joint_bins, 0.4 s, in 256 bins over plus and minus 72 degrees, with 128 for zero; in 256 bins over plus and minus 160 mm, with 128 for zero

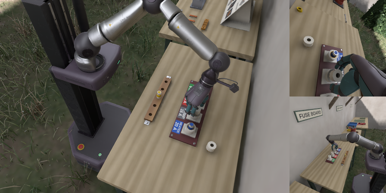R joints -32 59 -55 72 21 76 104, 603 -37 73, 9 16 -98, -48 -86 -19, 44, tips 15 17 124, 24 76 125, 6 76 125, -10 40 65, -21 39 57. Torso joints 655. Base. Camera 583 -614 848, -22 57 -79, 93 37 0

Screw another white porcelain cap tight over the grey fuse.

135 105 149 153 114 77 53 116 128 128 128 128 128 128 128 128 128 128 128 128 127 128 129 128 128 128 128
